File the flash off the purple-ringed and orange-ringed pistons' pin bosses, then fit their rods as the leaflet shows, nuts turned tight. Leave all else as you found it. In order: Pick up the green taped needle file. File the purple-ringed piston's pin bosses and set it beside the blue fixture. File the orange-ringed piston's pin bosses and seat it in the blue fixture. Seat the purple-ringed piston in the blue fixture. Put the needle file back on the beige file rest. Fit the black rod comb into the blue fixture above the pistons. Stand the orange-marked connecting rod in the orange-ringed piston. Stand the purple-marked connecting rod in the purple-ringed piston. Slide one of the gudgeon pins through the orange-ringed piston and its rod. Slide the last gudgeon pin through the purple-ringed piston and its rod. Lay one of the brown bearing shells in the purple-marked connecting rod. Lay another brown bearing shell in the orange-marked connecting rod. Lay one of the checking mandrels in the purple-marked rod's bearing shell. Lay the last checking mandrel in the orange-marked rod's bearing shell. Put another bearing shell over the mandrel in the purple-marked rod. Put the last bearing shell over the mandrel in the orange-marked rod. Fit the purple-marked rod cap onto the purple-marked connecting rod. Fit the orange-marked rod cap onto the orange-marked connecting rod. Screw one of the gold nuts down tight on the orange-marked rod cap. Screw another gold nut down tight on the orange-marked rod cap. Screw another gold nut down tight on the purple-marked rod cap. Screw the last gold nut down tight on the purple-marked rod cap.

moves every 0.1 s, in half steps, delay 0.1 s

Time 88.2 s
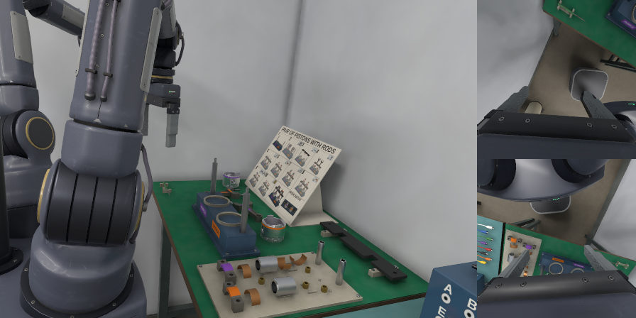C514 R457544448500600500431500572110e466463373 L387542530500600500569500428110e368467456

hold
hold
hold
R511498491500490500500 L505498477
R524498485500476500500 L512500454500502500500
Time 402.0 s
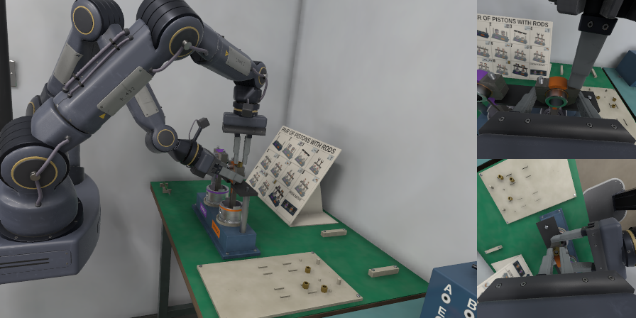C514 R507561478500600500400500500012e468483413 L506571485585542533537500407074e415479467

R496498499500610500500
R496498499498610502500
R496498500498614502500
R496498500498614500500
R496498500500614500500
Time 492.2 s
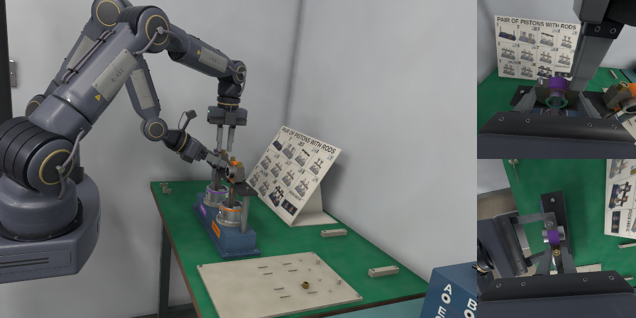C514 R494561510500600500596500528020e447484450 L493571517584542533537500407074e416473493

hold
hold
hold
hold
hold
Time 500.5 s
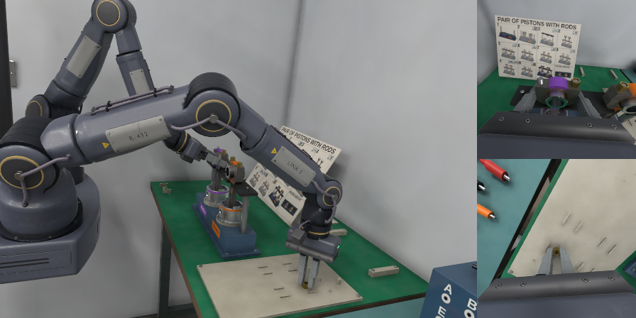C514 R551616431500600500414500551013e490515407 L493571517584542533537500407074e416473493

R498480500
R496450500500496500500
R493422507500484500500
R488408516500466500500
R484398520500450500500
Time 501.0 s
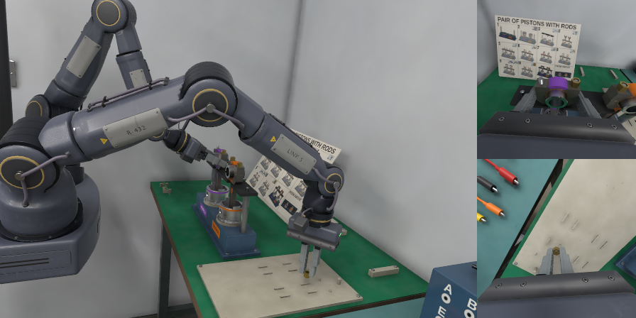C514 R551607431501600500412500547012e487509406 L493571517584542533537500407074e416473493

R483396522500442500500
R483396524498440502500
R483398524498440502500
R478402531500438500500
R471408540500436500500
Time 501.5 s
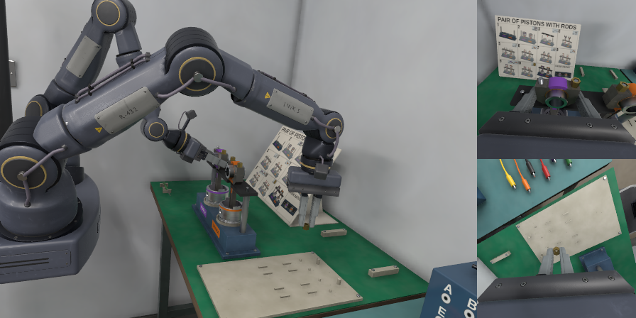C514 R547579437500600500400500496012e480497404 L493571517584542533537500407074e416473493

R462424551500436500500
R456444566500436500500
R449462577500436500500
R442474584500438500500
R440484584500440500500
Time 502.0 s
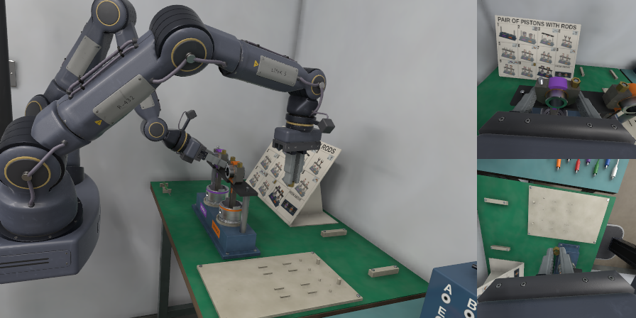C514 R537561453500600500421500438012e474489407 L493571517584542533537500407074e416473493

R439486588500440500500
R439486588500440500500
R439484590500438500500
R441484588500440500500
R439484590500440500500
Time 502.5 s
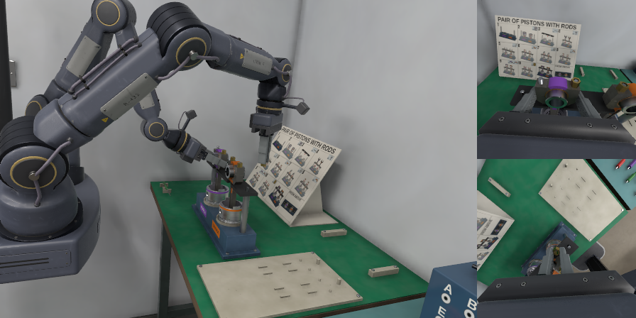C514 R520557476500600500468500405012e472488416 L493571517584542534537500407074e416473493

R439484590500440500500
R439486588500438500500
R440486586502440500500
R440484586502442500500
R441484588500440500500
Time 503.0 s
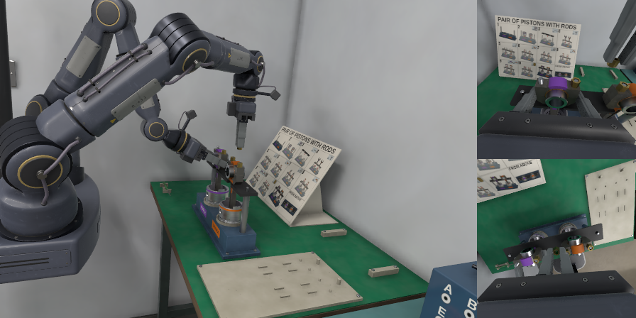C514 R504553501500600500525500403012e470491430 L493571517584542534537500407074e416473493

R439486588500438500500
R449496573500448500500
R461510555500462500500
R478516531500478500500
R489508511
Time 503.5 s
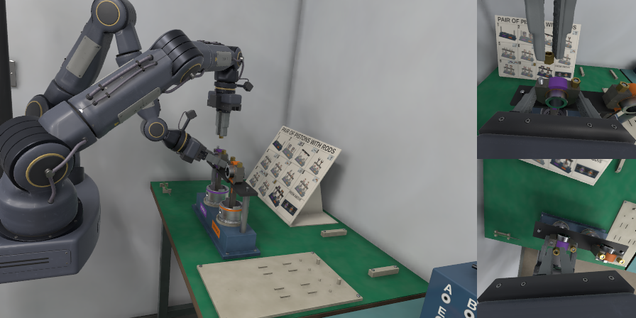C514 R490552522500600499568499427012e465497448 L493571517584542533537500407074e416473493

hold
R498498498502500500500
R500500498
hold
R498500498
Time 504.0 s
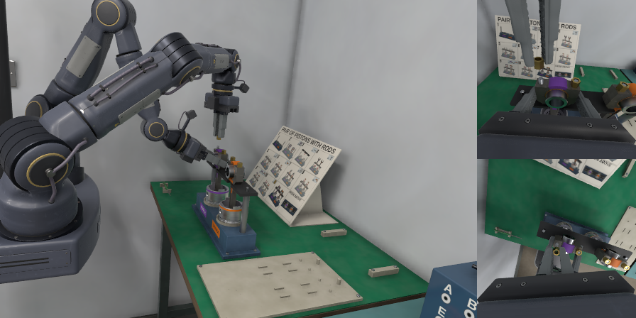C514 R489553523500600500571500430012e465498449 L493571517584542533537500407074e416473493

R498504496
R499508494
R500510496
R498508498
R498508498
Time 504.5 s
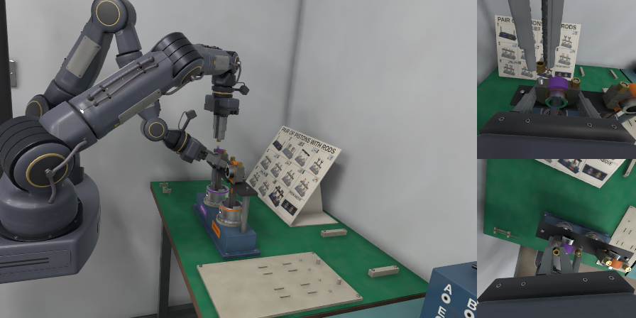C514 R489555523500600500571500430012e466498448 L493571517584542533537500407074e416473493

R500510498
R500510498e510512501
R498510498e508510501
R498510498
R498508500
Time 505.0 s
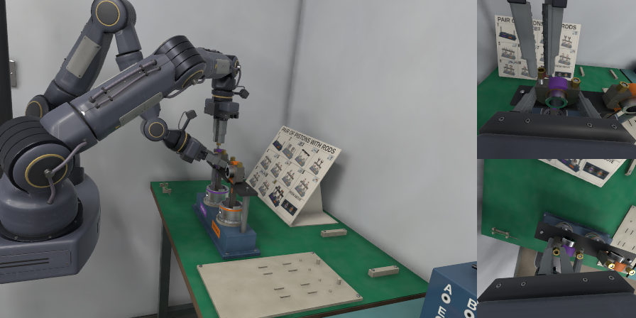C514 R489558523500600500571500430012e467499448 L493571517584542533537500407074e415473493

R498508498
R498508498
hold
hold
R498498498 L498498498
hold
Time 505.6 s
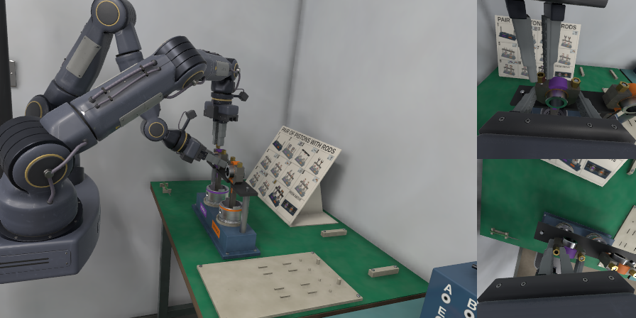C514 R489560523500600500571500430012e467499447 L493571517584542533537500407074e416473493

hold
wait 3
R500498498500546500500
R500498498500594500500
R500498498500614500500
R500498498500612500500
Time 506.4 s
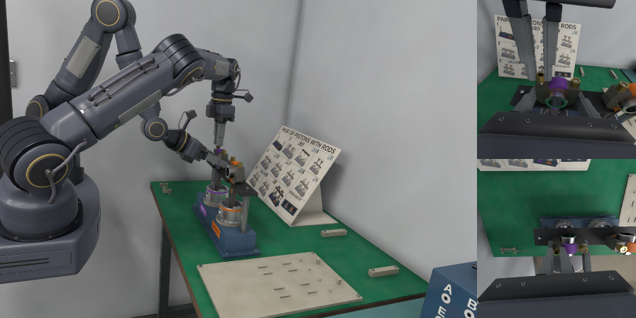C514 R489560523500600500534500406012e466498448 L493571517584542533537500407074e415473493

R500498496500614500500
R500500496500612500500
R500500496498610500500
R500500496498612500500
R498500496498614498500
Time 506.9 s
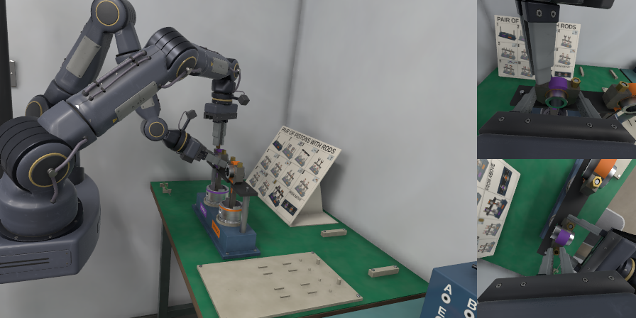C514 R489560523499600501434500425012e462495449 L493571517584542533537500407074e415473493

R498500496498614498500
R498498496498610500500
R500498496500610500500
R498500496500612500500
R498500496500614500500
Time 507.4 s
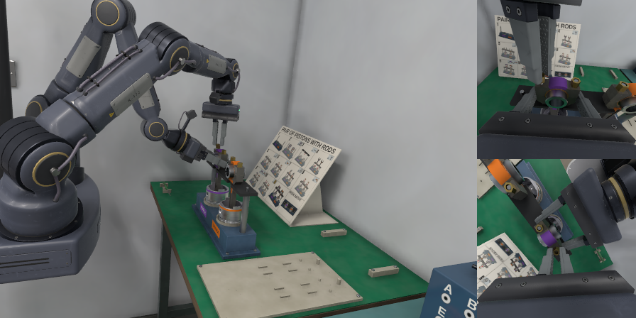C514 R489560523500600500403500523012e458493451 L493571517584542533537500407074e415473493

R498500496500614500500
R498500496500614500500
R498500496498614500500
R498500496498612500500e491502509
R498500496500612500500
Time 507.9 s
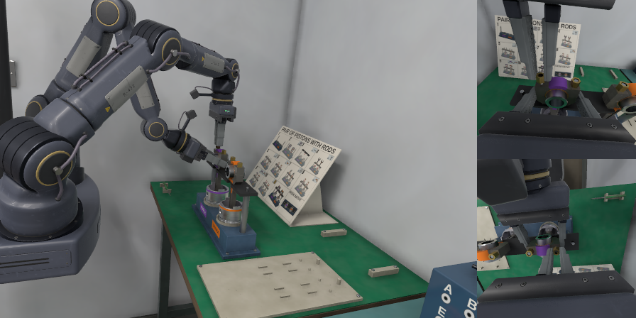C514 R489560523500600500474500597012e453491454 L493571517584542533537500407074e415473493

R498500496500612500500
R498500498500612500500
R498500498500612500500
R498500498500614500500
R498500498500608500510
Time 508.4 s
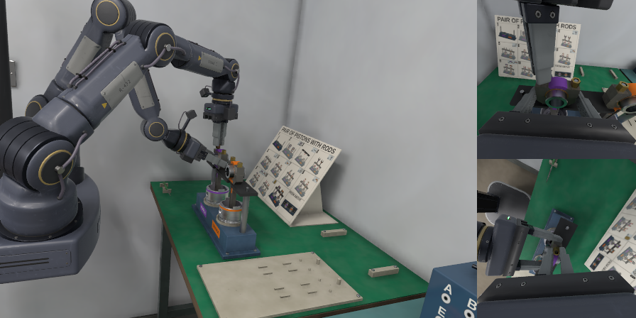C514 R489560523500600500572500570012e449490457 L493571517584542533537500407074e415473493

R498500498500578500508
R498498498500542500500
R498498498500518500500
hold
hold
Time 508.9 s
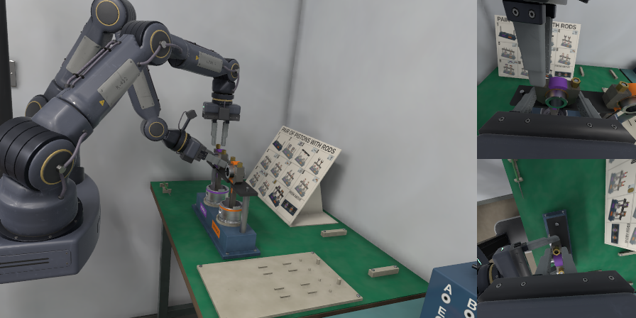C514 R489560523500600500596500526020e446490458 L493571517584542533537500407074e415473493

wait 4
R498500498
R498500496
hold
hold
hold
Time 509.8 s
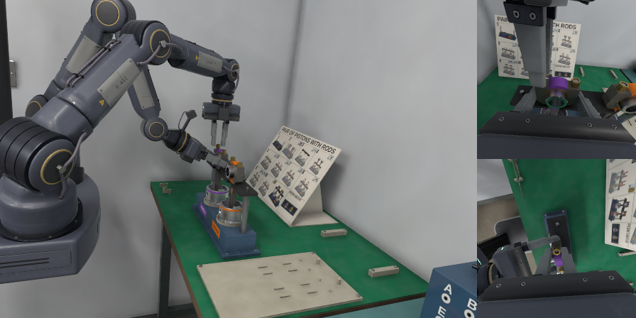C514 R489560523500600500596500527020e446490458 L493571517584542533537500407074e415473493

R498498500500452498500
R498498500500404500500
R500498498500388500500
R500500496500388500500
R498498498500390500500
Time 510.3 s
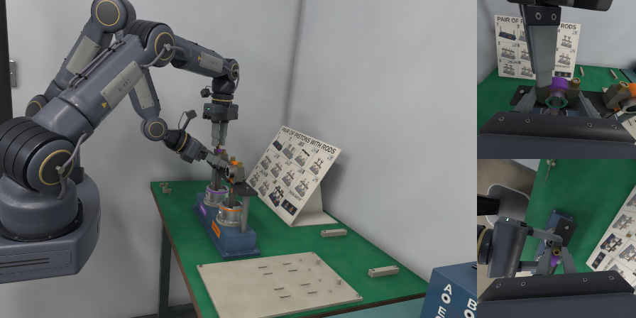C514 R489560523500600500558500581020e448490457 L493571517584542533537500407074e415473493

R500498498500388500500
R498498498500386500500
R498500498500386500500
R498498500500390500500
R498498498500388500500
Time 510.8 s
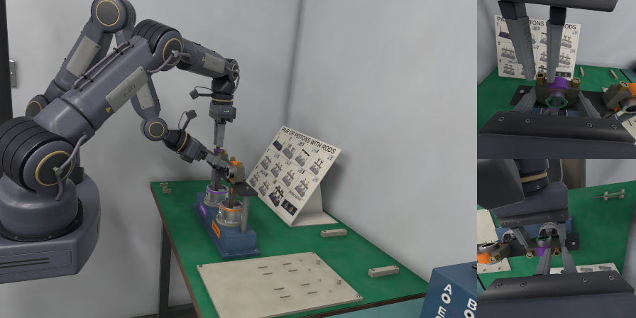C514 R489560523500600500457500590020e453491454 L493571517584542533537500407074e415473493

R498500498500388500500
R498500498500388500500
R498498500500386500500
R498498498500386500500
R498498498500388500500
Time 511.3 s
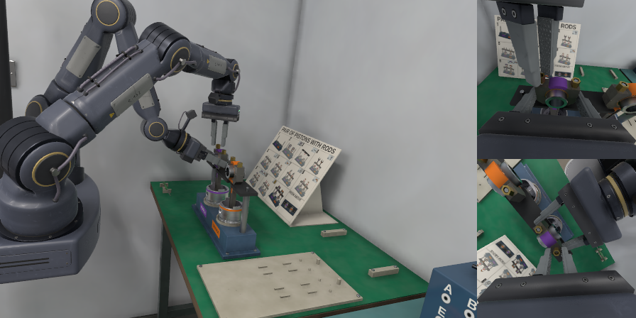C514 R489560523500600500400500506020e458493451 L493571517584542533537500407074e415473493

R500500498500386500500
R498498498500388500500
R498498498500390500500
R498498500500388500500
R498500498500388500500
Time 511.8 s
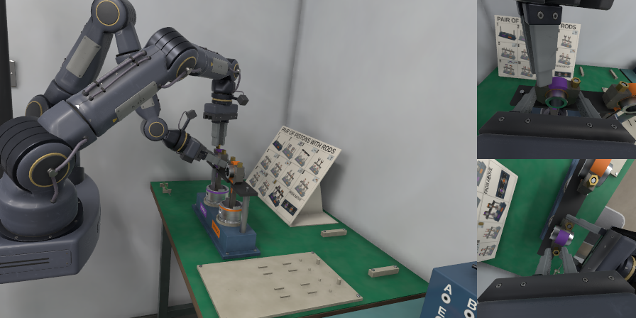C514 R489560523500600500447500415020e462495450 L493571517584542533537500407074e415473493

R498500498502388500500
R498498500502386500500
R498498500500386500500
R498498498500394500480
R498498498500424500500
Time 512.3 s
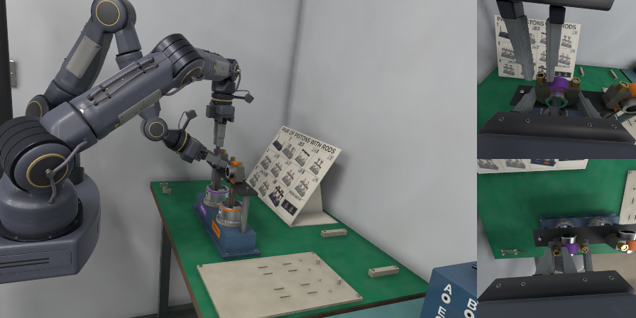C514 R489560523500600500549500413020e466498449 L493571517584542533537500407074e415473493

R500500498500460500500
R498500498500482500500
hold
hold
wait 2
R498500498500548500500e500502500
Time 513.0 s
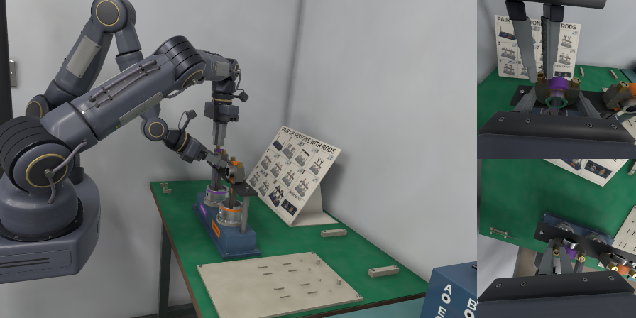C514 R489560523500600499572500430012e467499448 L493571517584542533537500407074e415473493

R498500498500596500500
R498500498500614500500
R498500498500614498500
R498500498500614498500
R498500498500612500500
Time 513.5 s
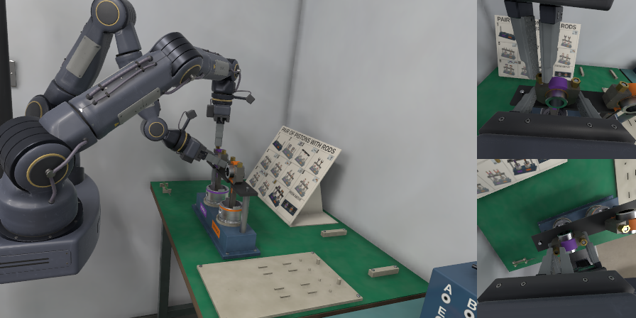C514 R489560523500600500501500400012e465497449 L493571517584542533537500407074e415473493

R498500498500612500500
R498500498500612500500
R498500498500612500500
R498500498500614500500
R498500498500612500500
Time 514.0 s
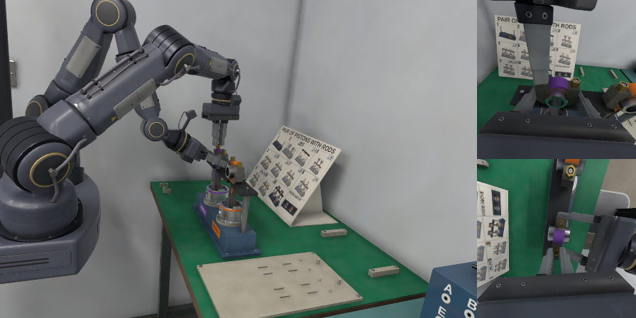C514 R489560523500600501413500451012e460494450 L493571517584542533537500407074e415473493

R498500498500612500500
R498500498500612500500
R498500498500614500500
R498500498500612502500e491500509
R498500498500614502500
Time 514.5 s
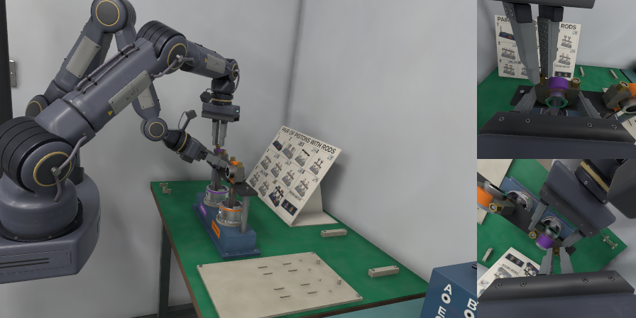C514 R489560523501600500414500552012e456492452 L493571517584542533537500407074e415473493

R498500498500614500500
R498500498500614500500
R498500498500614500500
R498500498500612500500
R498500498500610500500
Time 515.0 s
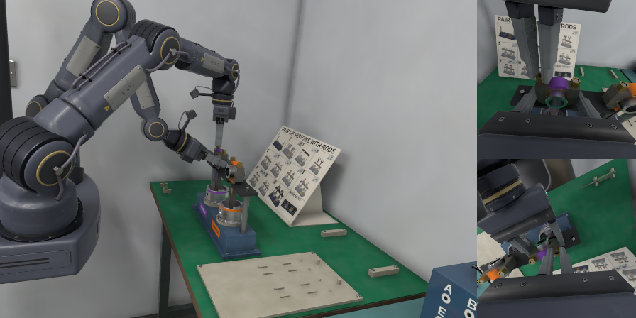C514 R489560523500600500506500600012e451491455 L493571517584542533537500407074e415473493

R498500498500614500500
R498500498500614500500
R498500498500608500510
R498500498500576500508
R498500498500542500500
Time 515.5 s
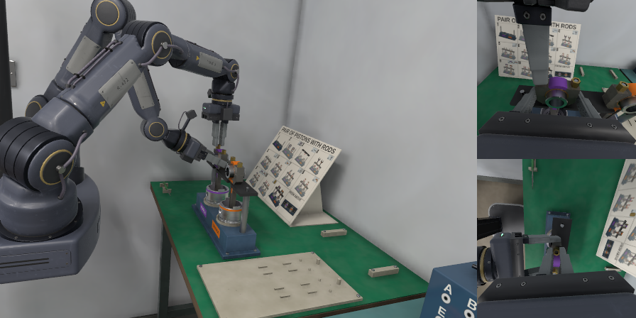C514 R489560523500600500589500545012e446490458 L493571517584542533537500407074e415473493

R498500498500516500500
hold
hold
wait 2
R500498498500454500500
R500498498500406500500
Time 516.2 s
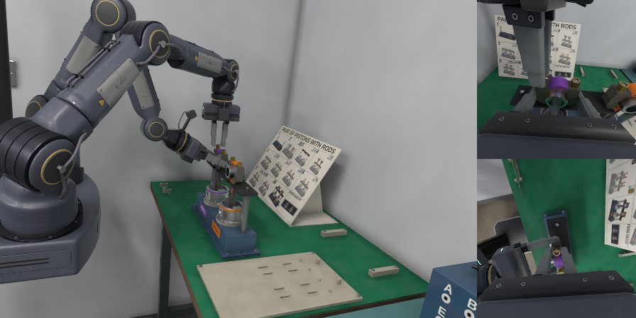C514 R489560523500600500596500527020e445490459 L493571517584542533537500407074e415473493

R498498498500388500500
R498498498500386500500
R498498498500388500500
R498498498500386500500
R498498498500386500500
